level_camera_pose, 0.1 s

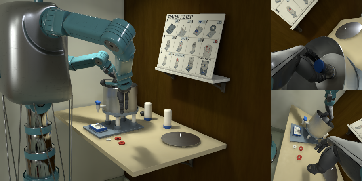R -55 424 1422, 0 100 0, 12 0 99, 56, tips 15 11 124, 24 82 125, 6 82 125. L -82 421 1714, -1 100 1, -92 0 -39, 53, tips 16 -12 124, 24 -80 126, 7 -80 126. Base. Camera 618, 0 23 97, 100 -1 0
R486606606500600500512500599056t500500500i500500500m500500500 L479605679499600501408500461053t500500500i500500500m500500500 B500500500

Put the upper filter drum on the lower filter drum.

Ri499499500 L479603679499600501408499461061t499504500i500495500m500496500
